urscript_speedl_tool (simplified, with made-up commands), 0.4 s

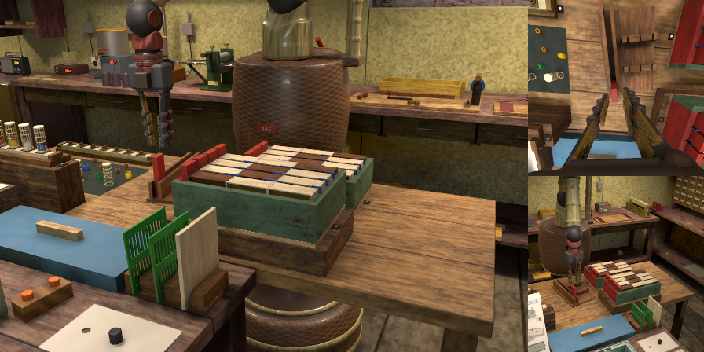R -264 313 1124, 2 100 0, 95 -1 -30, 28. Base. Camera 1211, -1 35 94, 100 2 0

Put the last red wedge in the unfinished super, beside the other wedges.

speedl(in_tool([-0.004, -0.004, 0.008, 0.00, 0.00, 0.00]), a=5)
rq_move(201)
set_base([0.000, 0.000, 0.000])
